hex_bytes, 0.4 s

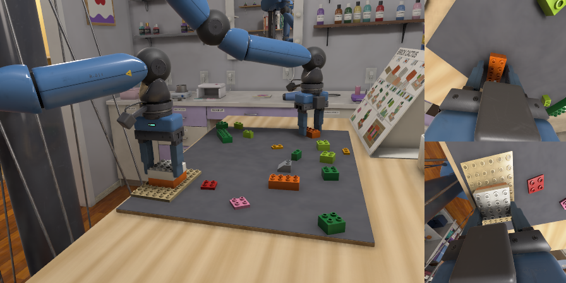R -121 268 681, 1 100 0, 93 -1 -37, 62. L 304 293 1030, 0 100 0, -92 0 -38, 49. Base. Camera 321, -1 29 96, 100 5 0

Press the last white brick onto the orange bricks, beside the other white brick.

80080180080B80180532A8087FD806800800800E66800800800
